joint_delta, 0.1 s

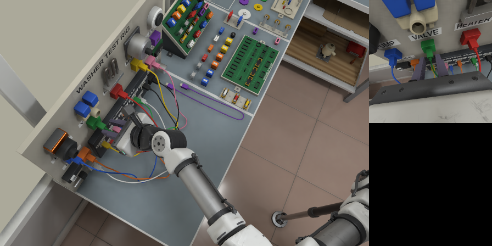R joints -80 105 100 98 -60 -36 124, 860 332 296, 78 22 -58, 27 -96 0, 26. Torso joints 683. Camera 544 465 1095, 21 -34 -92, -72 -69 9

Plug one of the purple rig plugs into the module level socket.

R499506478567543449431500
